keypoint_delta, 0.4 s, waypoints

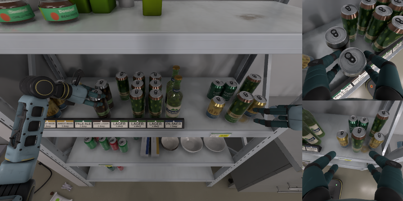R 402 349 283, -10 71 70, 99 0 14, 75, tips 19 -46 131, 19 46 131, -19 46 131, -19 -45 131. L -245 407 430, 41 72 57, 81 1 -59, 49, tips 19 32 130, 19 -33 131, -19 -36 131, -19 35 131. Base. Head 0 45. Camera 557, 0 71 71, 100 0 0

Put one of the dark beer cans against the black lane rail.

R513500527504499502505500498i500499500m500500500r500500500 L499503502498502501505503495t500501500i500499500m500498500r500501500 B500500500 E500500
